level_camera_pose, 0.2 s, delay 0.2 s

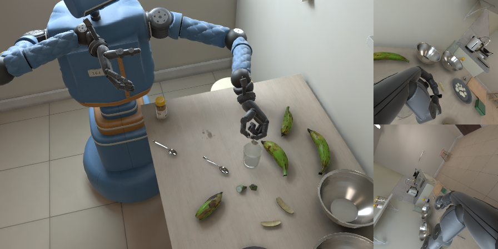R -202 802 937, 98 3 -19, -19 42 -89, 96, tips 17 -13 122, 29 106 124, 6 107 125, -18 107 121. L 174 1039 826, -40 42 -81, -91 -31 28, 0, tips 17 -35 108, 24 -51 108, 6 -44 65, -13 -41 58. Camera 1236, -3 76 65, 100 4 0
R449701484598503481481542411096t500500500i500500500m500500500r500500500 L544760456460542419409469528000t500500500i500500500m500500500r500500500

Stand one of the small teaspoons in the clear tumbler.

L544770456460542419409469528001t501497498i500503498
